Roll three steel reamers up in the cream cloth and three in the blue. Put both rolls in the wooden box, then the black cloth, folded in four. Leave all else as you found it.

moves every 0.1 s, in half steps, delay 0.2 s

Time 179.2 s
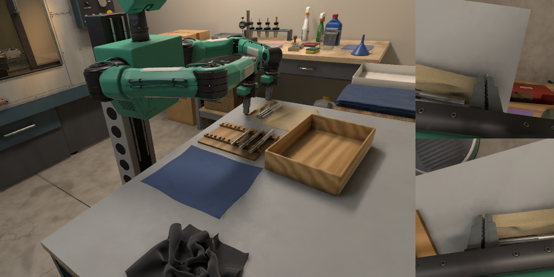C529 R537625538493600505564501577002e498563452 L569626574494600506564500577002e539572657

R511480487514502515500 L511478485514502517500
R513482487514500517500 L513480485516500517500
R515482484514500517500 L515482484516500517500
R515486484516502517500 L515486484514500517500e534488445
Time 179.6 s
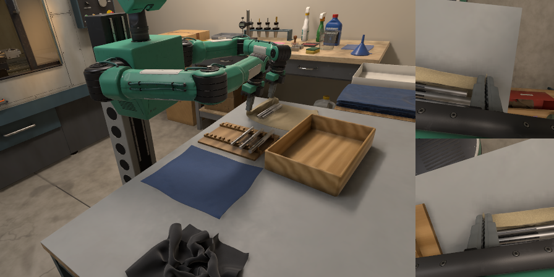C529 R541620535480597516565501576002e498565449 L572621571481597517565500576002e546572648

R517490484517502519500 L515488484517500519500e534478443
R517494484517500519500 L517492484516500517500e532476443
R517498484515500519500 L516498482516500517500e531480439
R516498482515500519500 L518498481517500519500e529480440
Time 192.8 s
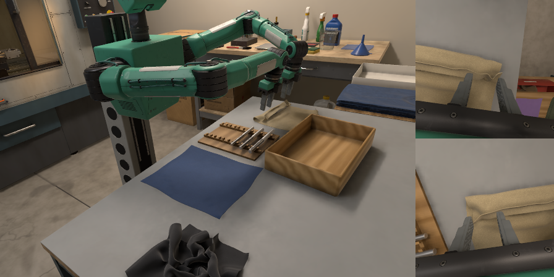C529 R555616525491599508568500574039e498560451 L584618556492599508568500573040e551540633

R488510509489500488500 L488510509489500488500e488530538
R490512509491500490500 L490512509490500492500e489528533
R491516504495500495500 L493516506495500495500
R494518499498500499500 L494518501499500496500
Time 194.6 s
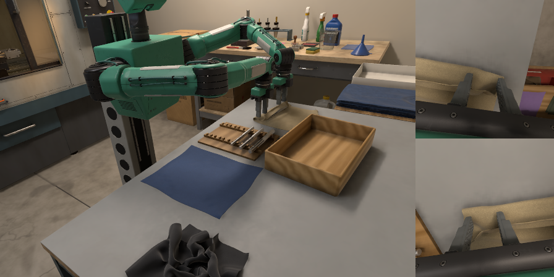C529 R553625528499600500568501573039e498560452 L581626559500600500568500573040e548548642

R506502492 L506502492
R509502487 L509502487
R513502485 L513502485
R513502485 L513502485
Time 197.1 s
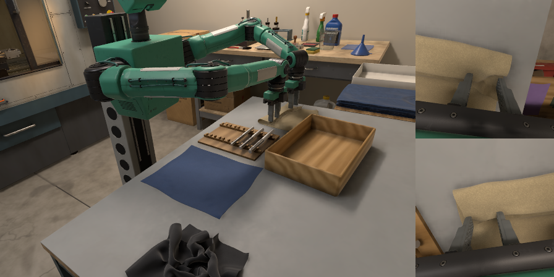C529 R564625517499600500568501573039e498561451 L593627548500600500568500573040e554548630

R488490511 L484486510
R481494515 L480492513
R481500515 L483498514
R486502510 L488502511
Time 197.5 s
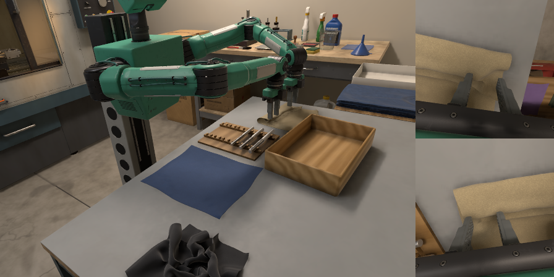C529 R562623520500600499568500573039e498560451 L590625550500600500568500573040e552547633

R491506504 L491506506
R496506501 L496506501
R498504500 L498504499
R498502500 L498502499
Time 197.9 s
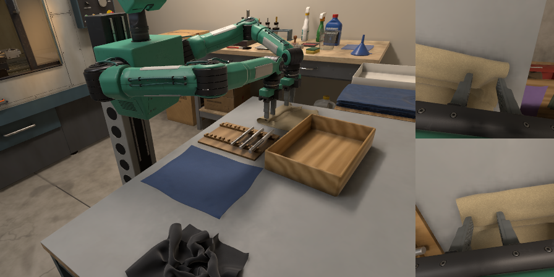C529 R560624521500600500568500573039e498561452 L588626552500600500568500573040e552548635

hold
hold
L498498500
hold
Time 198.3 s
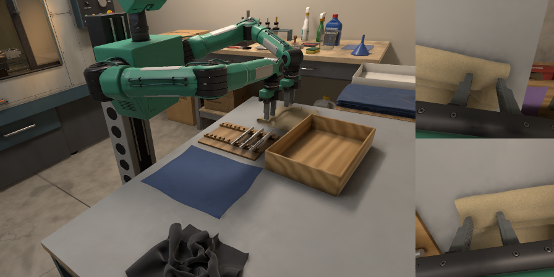C529 R560625521500600500568500573039e498561452 L588627552500600500568500573040e552548635

hold
hold
R498498499
hold
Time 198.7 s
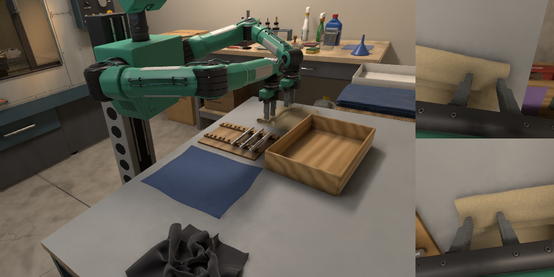C529 R560625521500600500568500573039e498561452 L589627552500600500568500573040e552548635

hold
R496498501 L494498501
R493498504 L491498504
R488498509 L488498509
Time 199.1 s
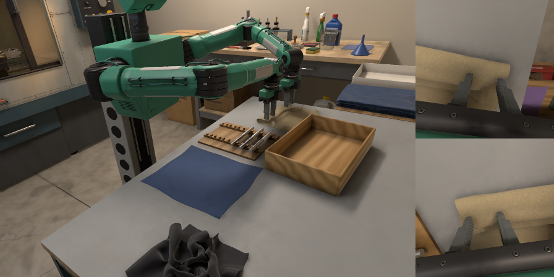C529 R561625521500600500568500573039e498561452 L588627552500600500568500573040e552548635

R486498511 L486498510
R484498512 L484498510
R484500510 L484498512
R484500510 L484498512e494498510
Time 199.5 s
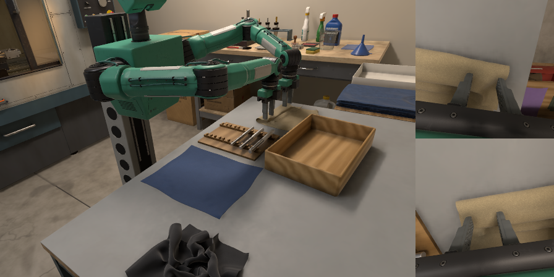C529 R559625523500600500568500573039e498561452 L586627554500600500568500573040e550549638

R484498512 L484498512e494496510
R484498512 L486496511
R486500511 L486496511
R488500509 L488498509
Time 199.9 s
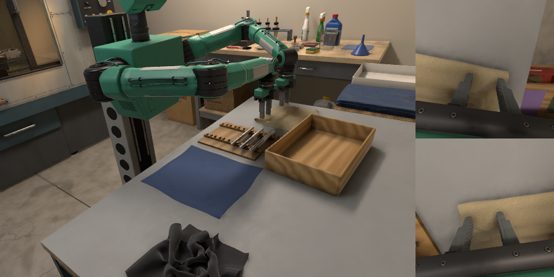C529 R556625526500600500568500573039e498561452 L583627557500600500568500573040e549548641

R489498507 L489498505
hold
L496498501
hold
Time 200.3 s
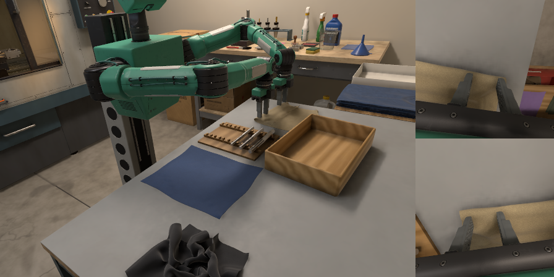C529 R554625528500600499568500573039e498561453 L581627558500600500568500573040e548549642

hold
R498494499 L498494500
R498488499 L498488499
R498480499 L498478499
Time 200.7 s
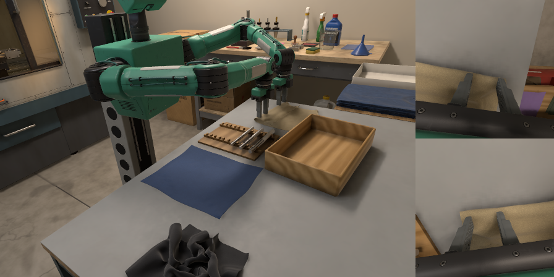C529 R554625528500600500568500573039e498560453 L581627558500600500568500573040e548549643

R498472499 L498472499
R501466496 L501466498
R504464493 L506464492
R513466487 L513464485
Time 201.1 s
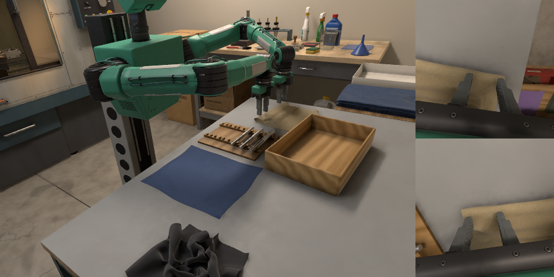C529 R554621528500600500568500573039e498558452 L581622558500600500568500573040e547547643

R520470479 L518470479
R525472474 L525472474e514482466
R528474471 L528474471
R531478468 L531476468500500500500
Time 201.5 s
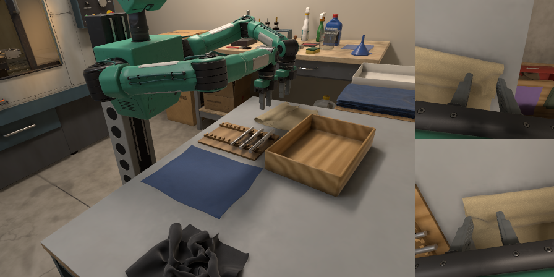C529 R557614524500600500568500573039e498555452 L585616555500600500568500573040e549544638

R531482466 L531482468
R531486464 L536488469
R530492462 L538492468
R532498460 L540496468e517496451
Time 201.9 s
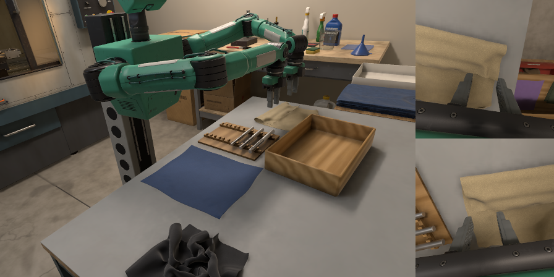C529 R566610516500600500568500573039e497554452 L594612548500600500568500574040e553543630

R531500458 L542498468e517498449
R531500458 L542500468e517502449
R533500457 L542500468
R528500462 L536500471
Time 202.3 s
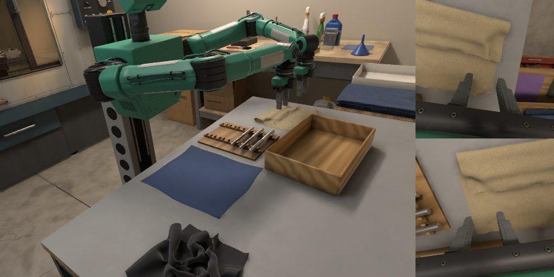C529 R572610509500600500568500573039e498555451 L602611541500600500568500574040e556542620

R523500468 L531498474
R515498476 L521498483
R508498484 L512498489
hold
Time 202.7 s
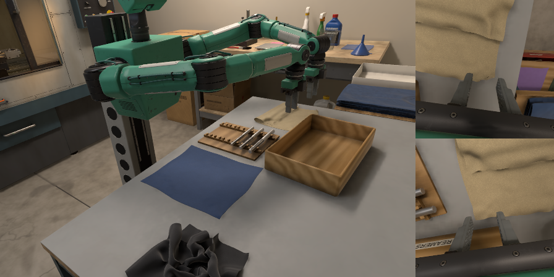C529 R579610501500600500568500574039e498556452 L611612535500600500568500574040e558543612

hold
hold
R500502498 L500502498
R501508496 L501508496
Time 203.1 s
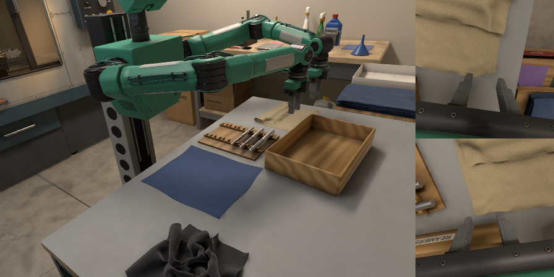C529 R580610500500600500568500573039e498556453 L611612535500600500568500574040e559543611

R504520493 L504518491
R505528488 L505524486
R505530488 L505528486
R505530488 L505530486e507516476
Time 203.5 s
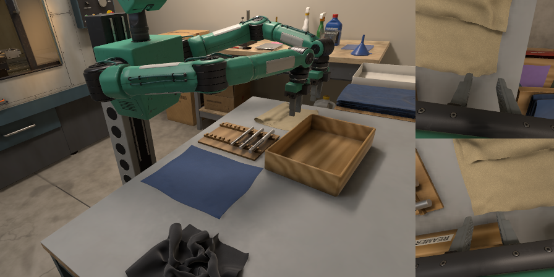C529 R581616498500600500568500573039e498558453 L613617533500600500568500574040e559546609

R506530490 L505530486e506514474
R504530491 L504528489e505514478
R501526496 L501528494
R500522498 L499524496
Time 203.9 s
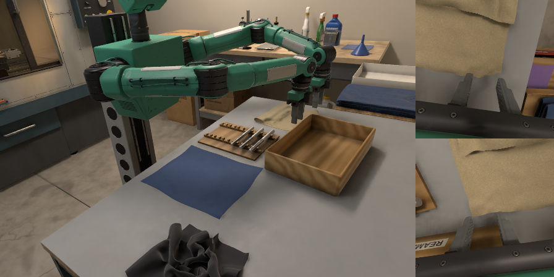C529 R583622496500600500568500573039e499562454 L614623530500600500568500574040e561548605

R498522499 L498522499
R498520499 L498518500
R498514499 L498514500
R496508499 L498508499
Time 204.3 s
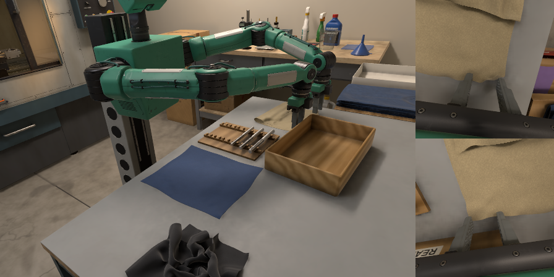C529 R583627496500600500568500573039e499565454 L614628530500600500568500574040e561551604

R496502499
hold
hold
hold
R498498500 L498500500
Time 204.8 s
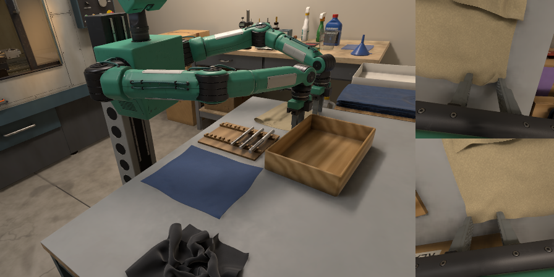C529 R583628496500600500568500573039e499566454 L614630530500600500568500573040e561552604

R498502500 L498502500
R496504501 L496504501
R496504499 L496504499
R498504499 L498504499
R498506499 L498504499
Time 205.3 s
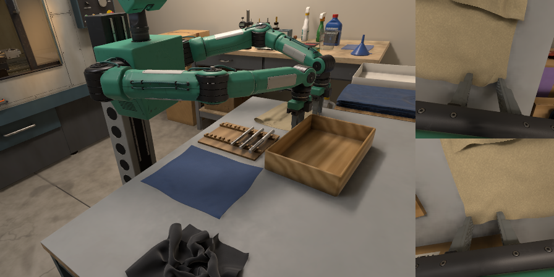C529 R583629496500600500568500573039e499566454 L614631530500600500568500574040e561552604

R498506500500500500490 L496504499500500500490
R498506500500500500490 L495504497500500500490
R498506500500500500493 L495506495500500500495
R498506500 L493506496
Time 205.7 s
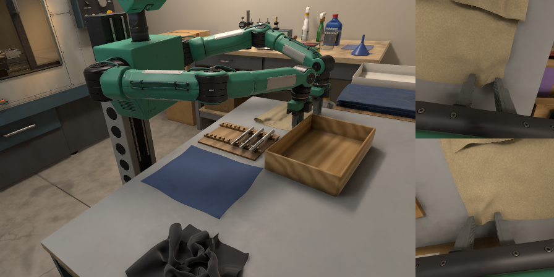C529 R583629496501600500568500573029e499566454 L614631530501600500568499574030e561552604

R498506500500500500495 L493506496499500502490
L493504496
R498506500498500500494 L493506496500500500493
R500504502 L492506494
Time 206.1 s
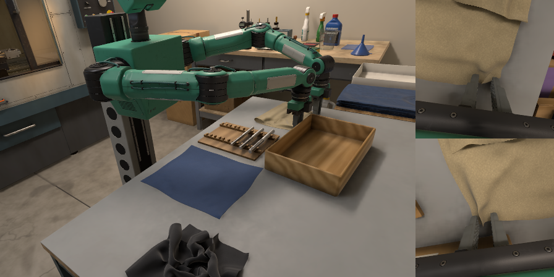C529 R584629496501600500568499573020e499567455 L613631529500600500568500574021e562552603

R500504502500500502495 L493504496500500500495
L493504496
R498506500500500500495 L493504496500500502495
R500506502500500498495 L493506496500500502495
